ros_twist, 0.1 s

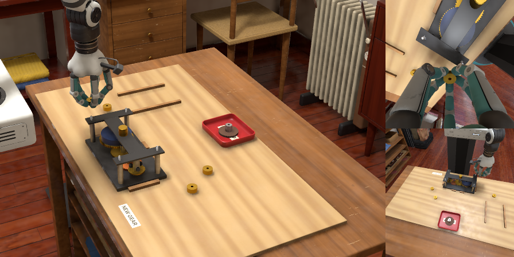R 391 222 892, 0 0 -100, -93 36 0, 19, tips 0 -18 146, 18 -5 146, 11 14 146, -10 13 146, -17 -5 146. Base. Camera -70 -1248 1748, 39 75 -53, 89 -46 1

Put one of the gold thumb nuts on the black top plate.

twist: {linear: {x: -0.033, y: -0.084, z: 0.016}, angular: {x: 0.03, y: 0.01, z: 1.80}}
gripper: {position: 0.004}
thumb: {thumb_x: 0.000, thumb_y: 0.000, thumb_z: 0.000}
index: {index_x: 0.000, index_y: -0.011, index_z: 0.000}
middle: {middle_x: -0.001, middle_y: 0.011, middle_z: 0.000}
ring: {ring_x: 0.000, ring_y: 0.000, ring_z: 0.000}
little: {little_x: 0.010, little_y: -0.002, little_z: 0.000}
cmd_vel: {linear: {x: 0.000, y: 0.000}, angular: {z: 0.00}}
